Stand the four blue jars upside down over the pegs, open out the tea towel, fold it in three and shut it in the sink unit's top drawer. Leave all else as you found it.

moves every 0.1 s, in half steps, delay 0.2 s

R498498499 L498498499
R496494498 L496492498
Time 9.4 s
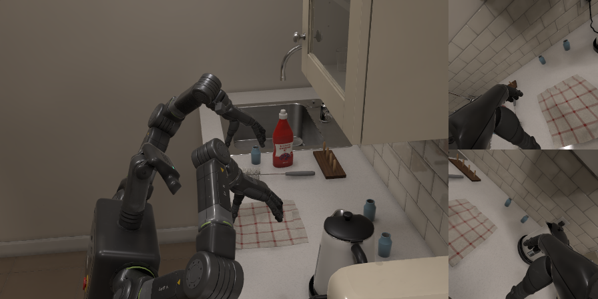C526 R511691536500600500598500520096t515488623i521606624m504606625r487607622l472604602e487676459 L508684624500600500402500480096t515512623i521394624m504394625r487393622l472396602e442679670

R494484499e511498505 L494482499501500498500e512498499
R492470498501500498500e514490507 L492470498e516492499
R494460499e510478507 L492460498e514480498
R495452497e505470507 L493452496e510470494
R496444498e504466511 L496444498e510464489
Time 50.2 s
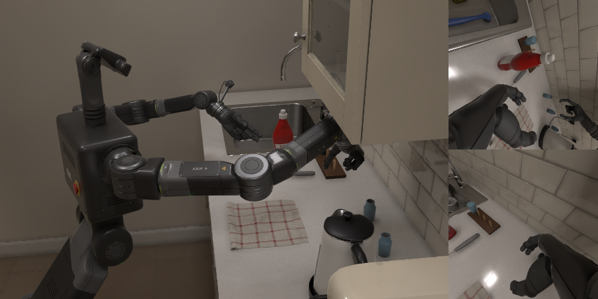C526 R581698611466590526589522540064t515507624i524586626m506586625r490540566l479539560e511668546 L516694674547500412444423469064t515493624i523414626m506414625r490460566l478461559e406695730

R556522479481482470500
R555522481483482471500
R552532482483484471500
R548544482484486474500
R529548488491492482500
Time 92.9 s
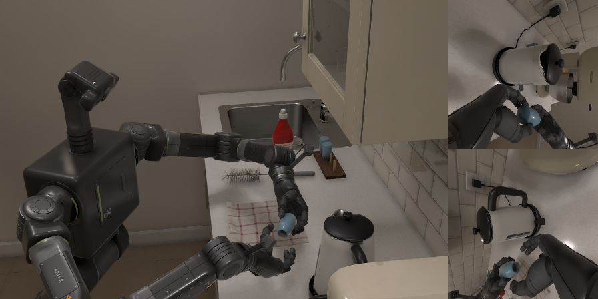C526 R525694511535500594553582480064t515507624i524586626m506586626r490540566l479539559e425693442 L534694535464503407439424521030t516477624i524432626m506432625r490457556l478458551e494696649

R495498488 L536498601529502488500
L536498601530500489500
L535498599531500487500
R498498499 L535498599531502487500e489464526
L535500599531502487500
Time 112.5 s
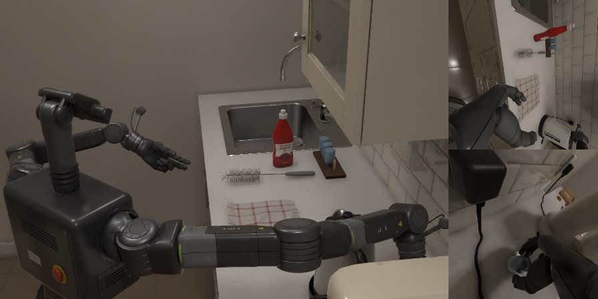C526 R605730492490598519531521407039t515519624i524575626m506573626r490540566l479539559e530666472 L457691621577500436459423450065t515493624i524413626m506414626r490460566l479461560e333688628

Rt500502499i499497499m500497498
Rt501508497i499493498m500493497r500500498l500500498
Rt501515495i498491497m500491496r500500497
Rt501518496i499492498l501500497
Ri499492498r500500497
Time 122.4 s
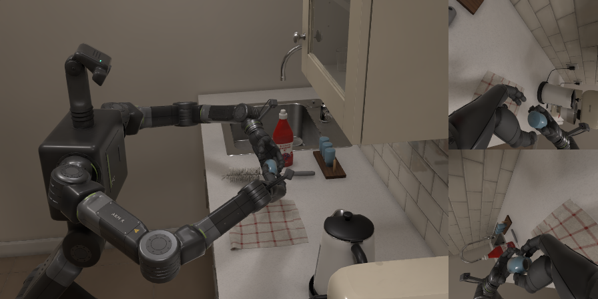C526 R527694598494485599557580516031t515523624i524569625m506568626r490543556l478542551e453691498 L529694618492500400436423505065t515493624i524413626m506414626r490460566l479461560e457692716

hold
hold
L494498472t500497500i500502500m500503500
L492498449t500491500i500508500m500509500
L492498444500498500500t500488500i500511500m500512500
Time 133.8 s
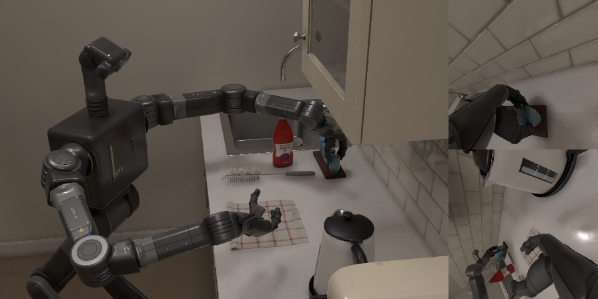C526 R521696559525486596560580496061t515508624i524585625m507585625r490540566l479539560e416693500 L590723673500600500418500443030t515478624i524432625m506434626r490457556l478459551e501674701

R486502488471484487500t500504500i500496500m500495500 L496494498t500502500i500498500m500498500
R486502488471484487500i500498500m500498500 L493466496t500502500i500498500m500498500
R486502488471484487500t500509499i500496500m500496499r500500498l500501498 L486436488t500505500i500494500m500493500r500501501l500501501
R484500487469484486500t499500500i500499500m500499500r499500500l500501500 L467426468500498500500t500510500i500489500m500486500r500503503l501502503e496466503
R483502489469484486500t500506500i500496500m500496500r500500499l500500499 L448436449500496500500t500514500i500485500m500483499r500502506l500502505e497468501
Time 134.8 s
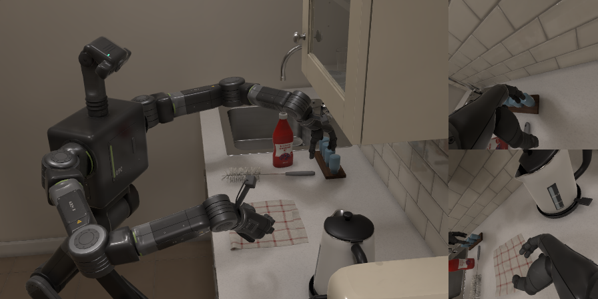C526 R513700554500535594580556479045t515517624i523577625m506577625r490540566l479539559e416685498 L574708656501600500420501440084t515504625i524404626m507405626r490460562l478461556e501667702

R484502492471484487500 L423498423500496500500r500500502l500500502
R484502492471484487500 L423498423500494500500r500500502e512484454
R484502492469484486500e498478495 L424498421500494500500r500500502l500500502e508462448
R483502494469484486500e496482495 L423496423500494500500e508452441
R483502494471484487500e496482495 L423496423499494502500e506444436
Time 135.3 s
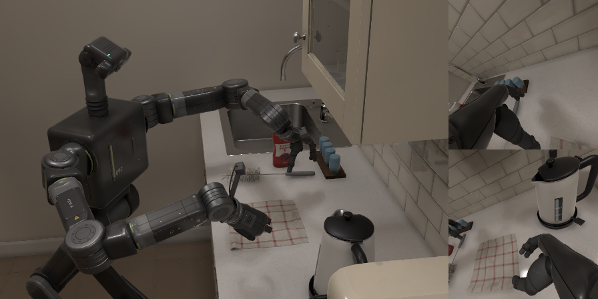C526 R509703551493561579589539478046t515516624i523577625m506577625r490540566l478539560e416681497 L554708635502600501423502436096t515509624i524398625m507398625r490460565l479461559e504666694

R483504494471484487500e493486496 L424498423501494503500e496442428
R483502494469484486500 L424498423502494501500e493444420
R483502494469484486500 L424496425500494500500e486442417
R483504494471484487500 L428498430500496500500e479442418
R482504495471484487500 L443496444500496500500e478452433
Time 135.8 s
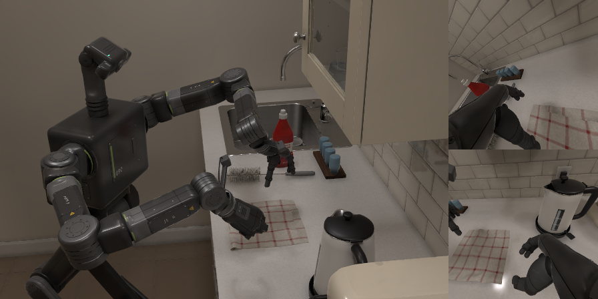C526 R505705547491582557596522484046t515516624i523577625m506577625r490540566l478539560e413677496 L533708614502600502427503432096t515509624i524398626m507398625r490460566l479461560e504652675

R482504495469484486500 L459496461e481466450
R484504496469484486500 L478498482e489482474
R485504499472484488500 L493498496
R488504501478488491500
R491502500483492494500
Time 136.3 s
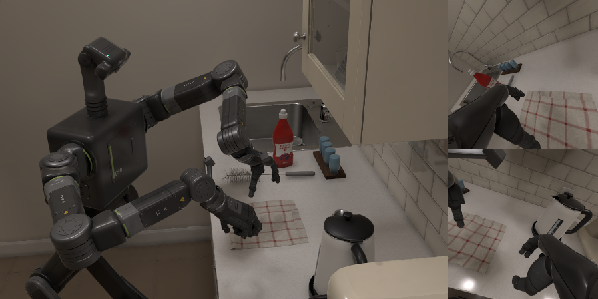C526 R501707544496595531600506495046t515516624i523577625m506577625r490540566l478539560e410675494 L522708602502600502429503430096t515509624i524398626m507398625r490460566l479461560e499641660

R494500499
R496498500496498498500
hold
R498498504500500500500
hold
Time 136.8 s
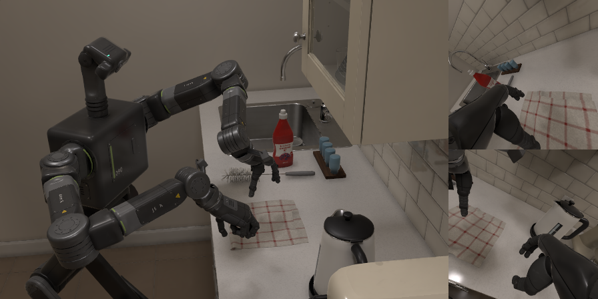C526 R499708543499598520600501500046t515516624i523577625m506577625r490540566l478539560e409674494 L522708602502600502429503430096t515509624i524398626m507398625r490460566l479461560e499641660

hold
R500498504 L500500504
R502498505 L501500507
R500498504
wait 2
R500498496 L497530496
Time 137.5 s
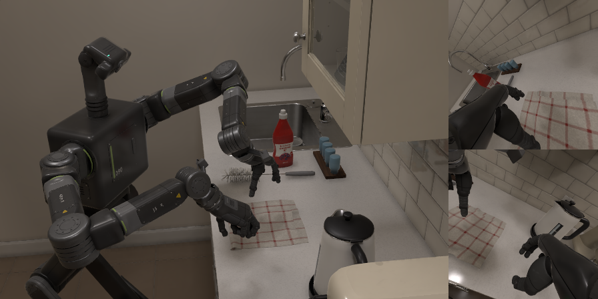C526 R500708544498598521600502500046t515516624i523577625m506577625r490540566l478539560e409674494 L522708603502600502429503430096t515509624i524398626m507398625r490460566l479461560e499641660

R499498488 L496564494
R501498489 L497586492
R500498496 L499590493e509546473
L497578496
L497562501
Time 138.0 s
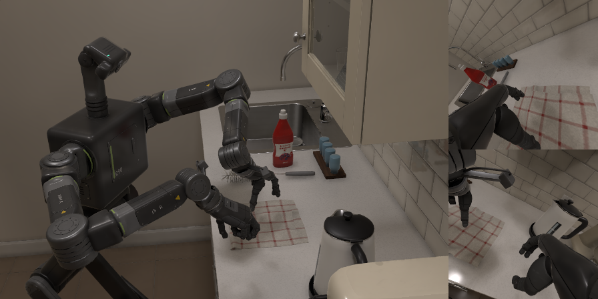C526 R500708541498598521600502500046t515516624i523577625m506577625r490540566l478539560e408674494 L522722601502600502429503430096t515509624i524398626m507398625r490460566l479461560e501648657

L496550503
L496540503
L497524501500504500500
L496512503500510500500
L489508504500518500500
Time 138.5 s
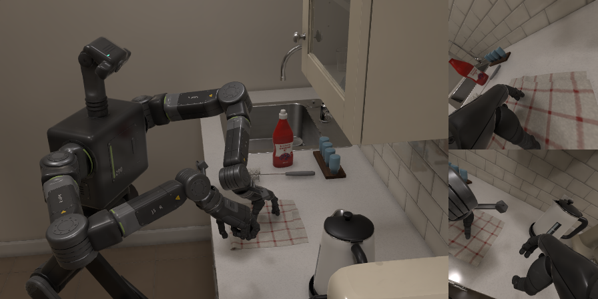C526 R500708541499598521600502500046t515516624i523577625m506577625r490540566l478539560e408674494 L522737601502600502428503430096t515509624i524398626m507398625r490460566l479461560e502657653

L485506503500528500500
L483506503503534499500t498498500
L483506503503536499500m500501500e499484511
L487506504503538499500t497498501
L491506504503540499500
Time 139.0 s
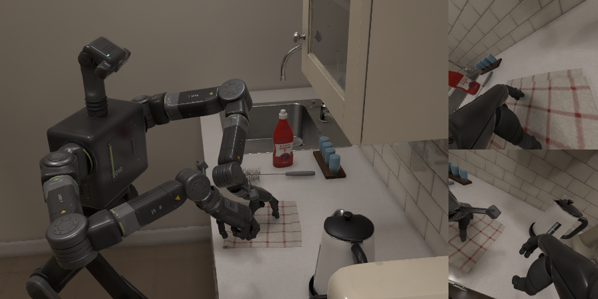C526 R500708541498598521600502500046t515516624i523577625m506577625r490540566l478539560e408674494 L519738600502600501415502448096t517510624i524398625m506397625r490460566l479461560e503656656

L495506504501540498500t496497501
L497506505501538498500
L497506505503538499500t498494502i500502501m500503501
L497506505503540499500t499488503i499506502m500507501r500500497l500500498
L497506505501540498500t499486503i499507501m500508500l501500497e501492530
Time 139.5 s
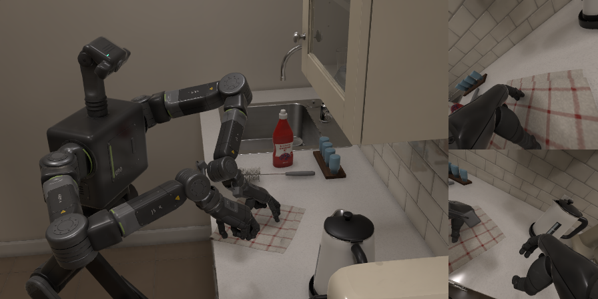C526 R500708541499598521600502500046t515516624i523577625m506577625r490540566l478539560e408674494 L518738600502600500402502480096t516511624i524398626m506398625r490460566l479461560e503653663

L497508505501538498500t499489503m500506500r500500497
L498508508501538498500t498493502i500501500m500502500r500500497l501499497
L500508509501538498500t498496501i501500499r500500497
L498510508501538498500t497498500i501499499m500499500r500500497l500500498
L499510506501540498500t497499500m500499500r500499498l500499499e504520545
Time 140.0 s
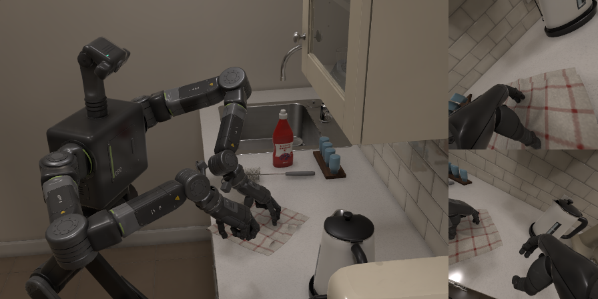C526 R500708541499598521600502500046t515516624i523577625m506577625r490540566l478539560e408674494 L518737600502600499401502515085t518504625i523404627m506405625r490460562l479460556e504651671

L498508508501540498500t497499500i500498500r500499500e503524547
L498508508499538497500i500499500r500499501l500500501e500512540
L499508506499538497500t497499500r500500502l500501502
L500508504501538498500r500500502l500501502e499512533
L500508504499538497500t497499500r500500502l500501502e500524540
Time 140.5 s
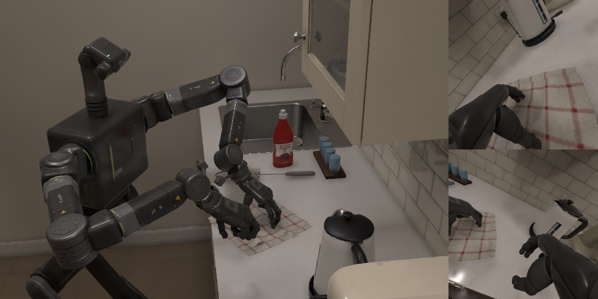C526 R500708542499598521600502500046t515516624i523577625m506577625r490540566l478539560e408674494 L518737600501600499412502548088t518506625i524403626m506404625r490459561l479460555e504653682

L499508506499540497500r500500502e498518535
L499508506501538498500m501499500l500500501e497510523
L500508504501536498500l501500501e498512521
L500508504498530499500r500500501e498514521
L500508504498522499500e499514515
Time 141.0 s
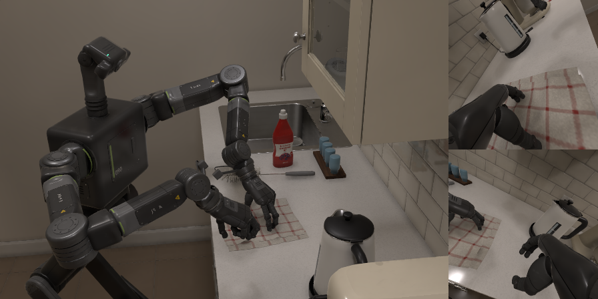C526 R500708542499598521600502500046t515516624i523577625m506577625r490540566l478539560e408674494 L518737600501600499433502575090t518508624i524403626m506404625r490459564l478461557e503654689

hold
L501508507498506499500
Ll500500501
L500508504
hold
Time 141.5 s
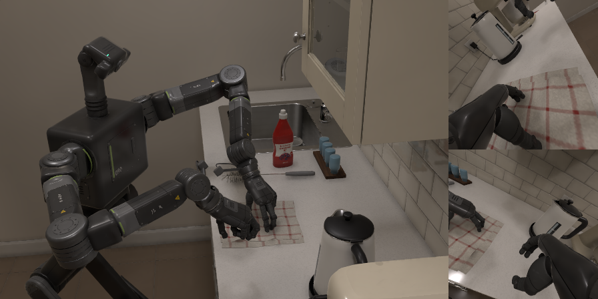C526 R500708541499598521600502500046t515516624i523577625m506577625r490540566l478539560e408674494 L518737600501600498444502583091t518509624i524403626m506403625r490459564l479461558e502655692

hold
hold
hold
R500498500
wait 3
L500490504
L500474504
L501464503
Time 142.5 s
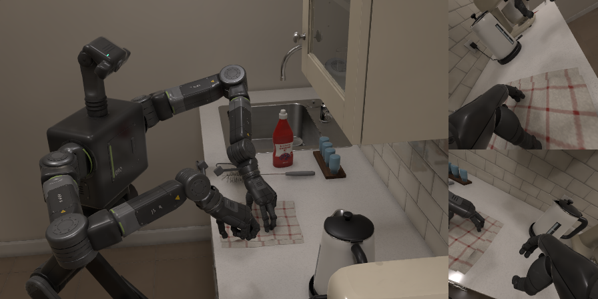C526 R500708541499598521600502500046t515516624i523577625m506577625r490540566l478539560e408674494 L518737600501600498444502583091t518509624i524403626m506403625r490459564l479461559e502655692

L496466503t499502499i500495499m500495500r500500502l500500501
L496480503
L497492501i500496500
hold
Lt500501500
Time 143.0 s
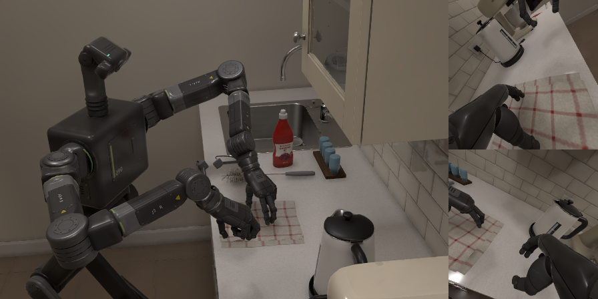C526 R500708541499598521600502500046t515516624i523577625m506577625r490540566l478539560e408674494 L518731601501600498445503583093t515507624i524399625m507399625r490459566l479461560e501652694

hold
hold
hold
L498498499
hold
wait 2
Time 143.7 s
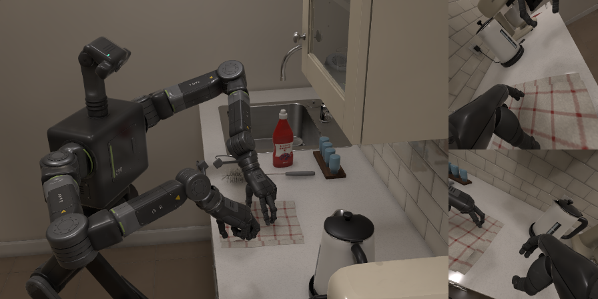C526 R500708541498598521600502500046t515516624i523577625m506577625r490540566l478539560e408674494 L518731600501600498445503583096t515509624i524398626m507398625r490459566l479461560e501652694

R499502511t500499500i500501500m500501500 L508494493499490502500t500492501i500504500m500506500
R501506521 L515488483497478501500t500487501i500509500m500511500
R500510527500502500500 L522484475495470502500t500487500i500510499m500512500
R498510530497502501500 L526482471494468504500t500490499i500510499m500512500e506498465
R499510533497502501500 L527480469494466504500t500490500i500511500m500512500e506494462
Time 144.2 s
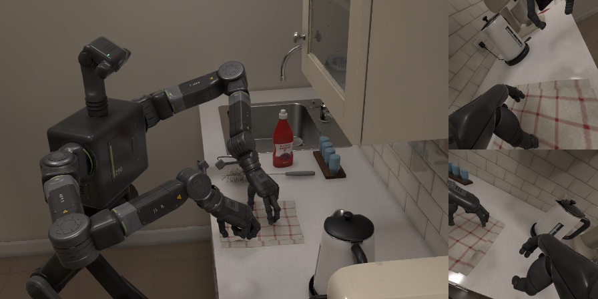C526 R500709544498598521600502500047t515516624i523578625m507578625r490540566l478539560e409674494 L520730598501600497436503577079t515499625i524405626m507406625r490459566l479461560e502652692

R501510534 L527480469495466502500t500494500i500512500m500510500e506496458
R500510531498502499500 L526480471495466502500t500494500i500506500m500505500e505496460
R499510533498502499500 L527480469495466502500i500504500m500503500
R499510533 L526482471495466502500t500497500i500502500
R500510531500502500500 L526482471494466504500t500497500i500503500m500503500r500500499l500500499
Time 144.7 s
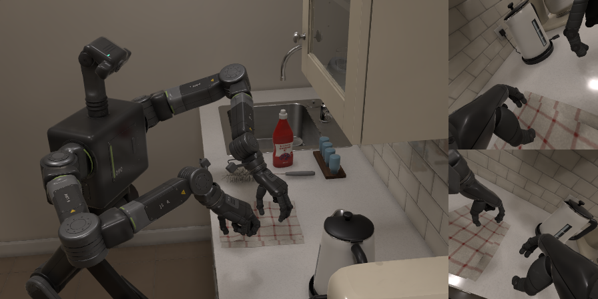C526 R500713552499598519600502497047t515516624i523578625m507578625r490540566l478539560e414675496 L528725589499600491415504552052t515487624i524420625m507420625r490459566l479461560e503651682

R501512534497502501500 L527480469494466504500t500499500i500501500m499500500r500501500l500500499
R501512534497502501500 L526480471495466502500t500499500l501500500
R500510531 L525482472495468502500m500499500l500500501
R499508529500502500500 L524484474495470502500e496498451
R499506524e516498508 L518486478496476500500e496496460
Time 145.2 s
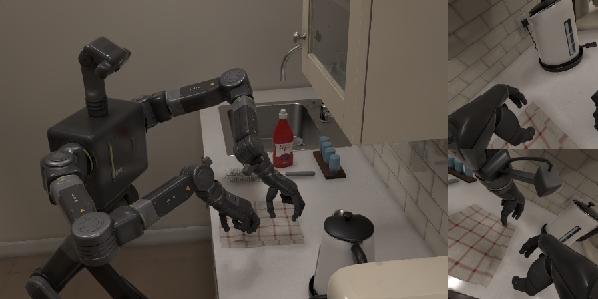C526 R501716561498598518600502496047t515516624i523578625m507578625r490540566l478539560e419677499 L536720580500599486403503523048t515485624i524422625m506422625r491460566l479461559e504651670

R499504515498502499500 L512488486497482501500e496498473
R497500510 L505492494497490501500
R498500508 L501496498
hold
hold
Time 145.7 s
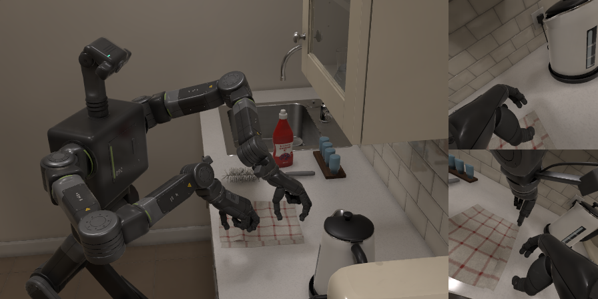C526 R501718565499599517600502494047t515516624i523578625m507578625r490540566l478539560e422677500 L540718576501598483400502506048t515485624i524422625m506422625r490460566l478461560e503651662

hold
R490526515494508499500 L498526499508500497500
R484554532485514499500 L498556495513502496500
R480572539483516498500 L498574490515502497500
R485570535486514497500 L499572493513502496500
R488562523490510497500 L497560496509502496500
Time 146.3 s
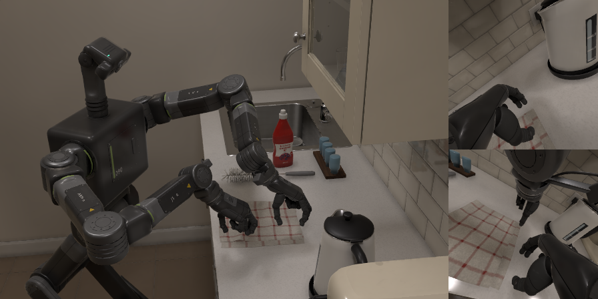C526 R499724568500599512599501489047t515516624i523578625m507578625r490540566l478539560e426679503 L540724575503599488400503507048t515485624i524422625m506422625r490460566l478461560e503654658

R493544510e508520511 L496542500e503538490
R496524503 L496520503e504526502
R499506502 Le502512501
hold
R500506500 Lt500502500
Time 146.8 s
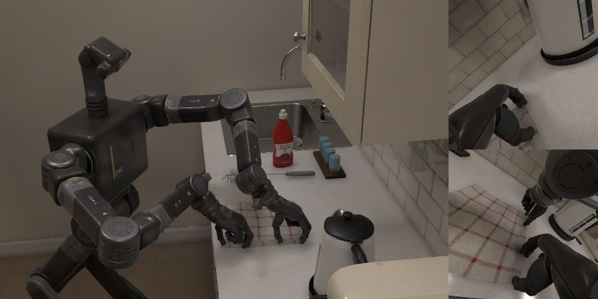C526 R497737573503600505598498481047t515516624i523578625m507578625r490540566l478539560e430686507 L540737574505600495400505508047t515484624i524422625m506422625r490460566l478461560e503663653

Rt501502501i500498500m500497500 Lt500498500i500503500m500503500
R503504499t501504501i500495500m500495500 L496508503t500496500i500505500m500505500
R504504500 L494506504m500505500
R507504499t500505500i500495500m500495500 L492506503t500496501i500505500m500505500
R507504499500500500500t500505500i500496500m500495500 L494506504t500497501i500505500m500505500
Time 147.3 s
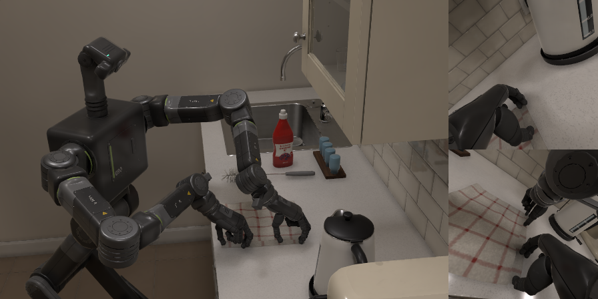C526 R497737573502600505598499482045t515516624i523576625m506576625r490540566l478539560e430686507 L539737574504600494400505508043t515483624i524425625m506424625r490460566l478461560e503663653

R507506499t500506500i500496500m500495500 L494506504t500497501i500505500m500505500
R507504499i500496500m500495500 L494506504t500497500i500505500m500505500
R505504498t500506500i500496500m500495500 L492506503t500496500i500505500m500505500
R506506496t500506499i500496500m500495500 L492506503t500496500i500505500m500505500
R508506497t500507499i500496500m500495500 L492506503i500505500m500505500
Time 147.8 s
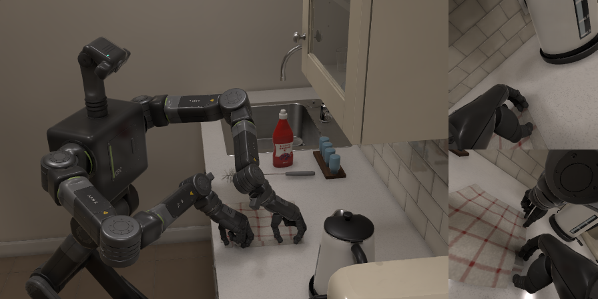C526 R499737573502600505598499482034t515520625i523569625m506568625r490540566l478539560e431686508 L538737574504600494400505508029t515476624i524432625m506432625r490460566l478461560e503663653

R507504499i500496500m500495500 L492506503t501497500i500505500m500505500
R505504498t500505500i500496500m500495500 L494506504t501498501i500505500m500505500
R505504498i500496500m500495500 L492504503t501498501i500505500m500505500
R507504499t500504500i500496500m500495500 L492504503t500498501i500505500m500505500
R507504499t500505500i500496500m500495500 L492506503t500497501i500505500m500505500
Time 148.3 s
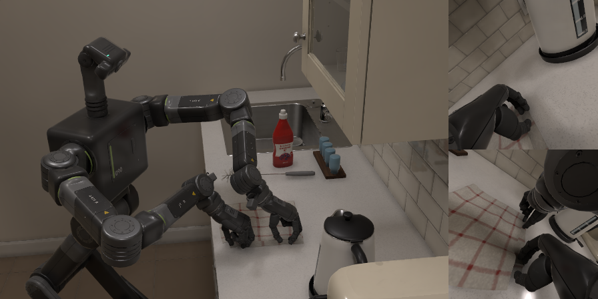C526 R501737572502600505598499482020t515526624i523562625m506560625r490540566l478539560e432686508 L536737574505600495400505508014t515469624i524440625m506440625r490460566l478461560e503663653

R507504499t500505500i500496500m500495500 L492504503t500497501i500506500m500506500
R505504498t500505500i500496500m500495500 L492504503t500497501i500506500m500506500
R503504499t500505500i500496500m500495500 L494506504t500496500i500506499m500506499
Rt500505500i500495500m500495500 Lt500495500i499506498m500507499
Rt500505500i500495500m500495500 Lt500493500m500502499
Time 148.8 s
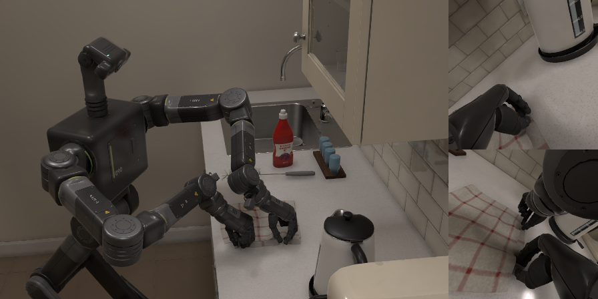C526 R503737572502600505598499482008t515531624i523556625m506552625r490540566l478539560e432686509 L534737574505600494400506508001t515463625i524447626m506447626r490460566l478461560e503662653

Rt500505500i500495500 Lt501490497i498505499m499506497r500499499l500500499
Rt500507500i500495499 Lt502476490i497510496m498513493r500500497l501500497
Rt500509497i499496498m499495497 Lt504465481i494516492m497520488
Rt502524491i497489496m498489494r500500498l501500498 Lt505463480i494517492m498520488r500500497l501499497
Rt504536482i494483492m497483489r500500497 Lr500500497l501500497
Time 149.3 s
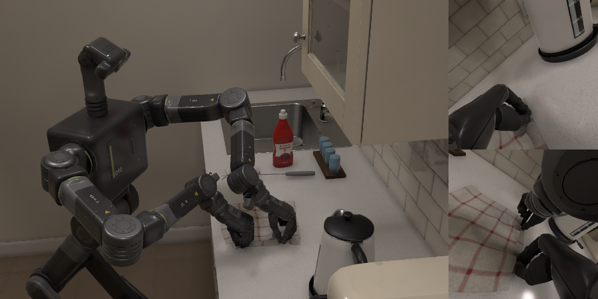C526 R503737572502600505598499482000t515534625i524551626m507549626r490540566l478539560e432686509 L534737574505600494400506508000t515460625i524453625m506448626r490460565l479461559e503662653

Rt505539480i494481491m497481488l501500497 Lm498519489
Rr500500497 Lr500500497l500500498
Rr500500497l501500497 Lr499500497l500500498
Rt505535482r500500497 Lt505464480l500500498
Rr500500497l500500498 Lr500499497l500499498
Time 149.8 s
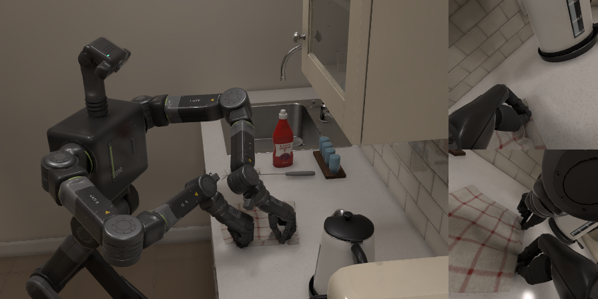C526 R503738572502600505598499481000t515539624i525550626m506545624r490540563l479539557e432686509 L534737574505600494400506508000t515458625i523454624m506450625r491460561l479461555e503662653

Rr500500497l500500498 Lr500499498
Rl500500498 Ll500499499
Rr500501498l500501498 Lr500499499l500499499
hold
Rr500501499l500501499 Lr500499499l500499499
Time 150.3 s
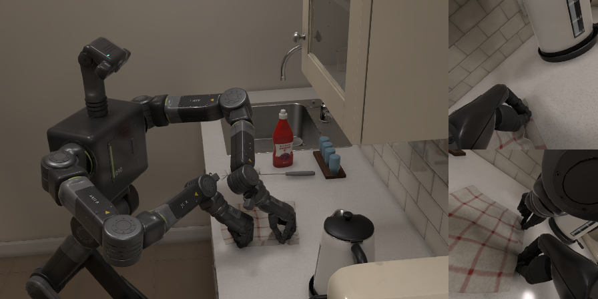C526 R503737572502600505598499481000t515539624i524551626m506543624r490540558l479540552e432686509 L534737574505600494400506508000t515458624i523454624m506450625r490459557l478459552e503662653

Rr500501499l500501499 Lr499498499
hold
Rr499501499l500501499
Rr499501499
hold
Rr500501499
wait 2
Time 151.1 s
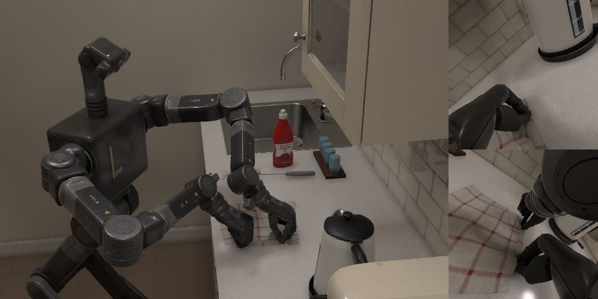C526 R503738572502600505598499481000t515539624i524551626m506544624r490543556l478542551e432686509 L534737574505600494400506508000t515458624i523454624m506450625r490457556l478458551e503662653

hold
hold
hold
hold
hold
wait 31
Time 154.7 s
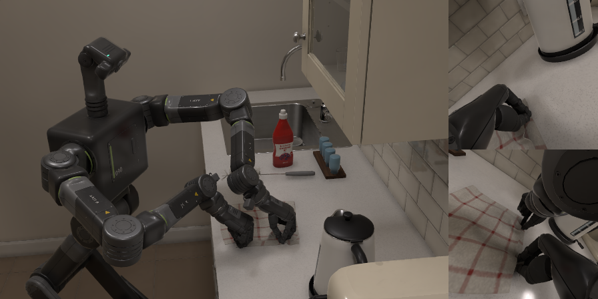C526 R503738572502600505598499481000t515539624i524551626m506544624r490543556l478542551e432686509 L534737574505600494400506508000t515458624i523454624m506450625r490457556l478458551e503662653

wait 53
L497490505
L497476505
L497468505
L498470504
L499480502
L499490502
hold
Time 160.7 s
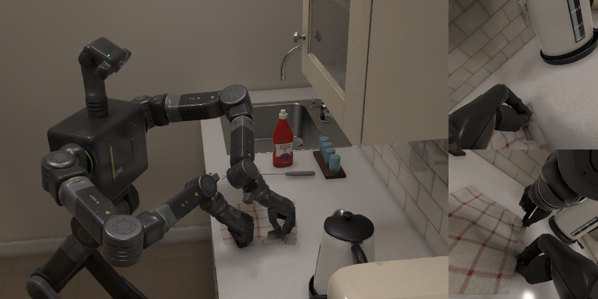C526 R503738572502600505598499482000t515539624i524551626m506544624r490543556l478542551e432686509 L534732575505600495400505508000t515458624i523454624m506452625r490457556l478458551e503660655

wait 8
L499496502
hold
L499498502
hold
hold
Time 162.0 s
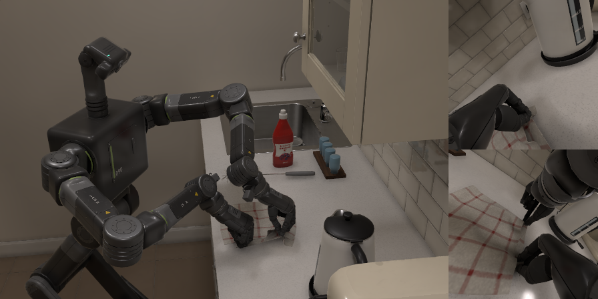C526 R503738572502600505598499481000t515539624i524551626m506544624r490543556l478542551e432686509 L534731575505600495400505508000t515458624i523454624m506452625r490457556l478458551e503659655

hold
hold
hold
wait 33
L499512493501500503500
L501528485500500504500e497514476
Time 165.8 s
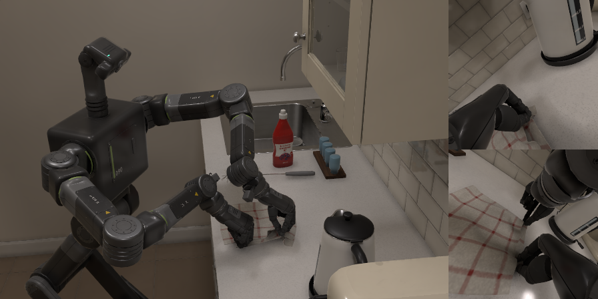C526 R503738572502600505598499481000t515539624i524551626m506544624r490543556l478542551e432686509 L534731575505600495400505508000t515458624i523454624m506452625r490457556l478458551e503659655

L500532487e497518479
L498524495e499514488
L499514502e500508496
L499506502e500504500
Le501508498
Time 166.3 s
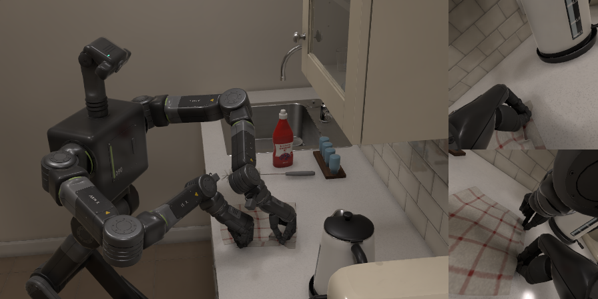C526 R503738572502600505598499482000t515539624i524551626m506544624r490543556l478542551e432686509 L534737573503600495400503508000t515458624i523454624m506453625r490457556l478458551e503662652

L497504501
hold
hold
hold
hold
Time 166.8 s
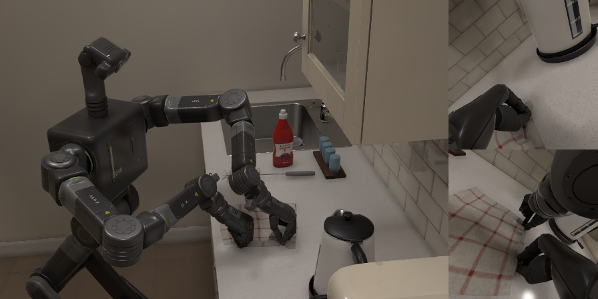C526 R503738572502600505598499481000t515539624i524551626m506544624r490543556l478542551e432686509 L534737573503600495400503508000t515457624i523454624m506453624r490457556l478458551e503663652

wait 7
R497502501 Lt505468482m499512492
R497500501 L499504502t503483491i498504497m500500497r500501502l500501501
R497498501 L502504501t501510500i502486501m501485501r500502506l501502506
L504502502t500528501i500471501m501468502r501503507
R499498502 L506502501t499533502i499472500m501468503r500501507
L508502502t499532500i498474499m500475501l500500502
